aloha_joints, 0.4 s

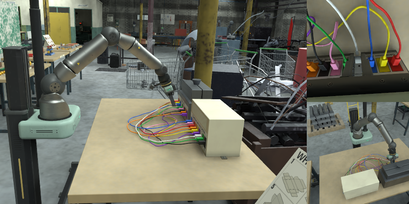R joints -23 45 -2 82 -13 33 31, 689 224 73, 38 0 -93, 0 100 0, 14. Torso joints 535. Base. Camera 408 -1395 533, 9 96 -27, 100 -9 3
[-0.395, 0.790, -0.027, 1.427, -0.228, 0.574, 0.549, 0.12, 0.535, 0.000, 0.000, 0.000]

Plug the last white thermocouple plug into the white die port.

[-0.391, 0.806, -0.025, 1.416, -0.228, 0.564, 0.545, 0.00, 0.536, 0.000, 0.000, 0.000]
